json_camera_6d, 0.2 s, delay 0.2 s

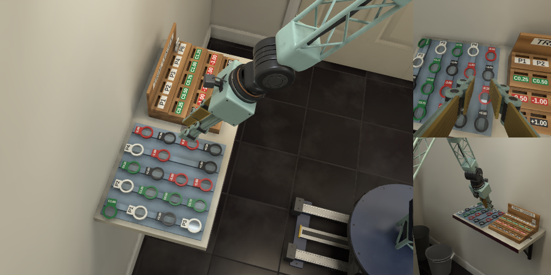R -44 -27 1202, -55 38 75, 21 -80 56, 34. Base. Camera 1146, 6 -48 -87
{"arm": {"position": [-0.044, -0.027, 1.202], "rotation": [-0.812, -0.459, -0.362, 0.207, -0.805, 0.556], "gripper": 0.034}, "base": [0.000, 0.000, 0.000]}

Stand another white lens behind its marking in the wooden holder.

{"arm": {"position": [-0.050, 0.071, 1.166], "rotation": [-0.925, -0.347, -0.156, 0.214, -0.812, 0.543], "gripper": 0.034}, "base": [0.000, 0.000, 0.000]}
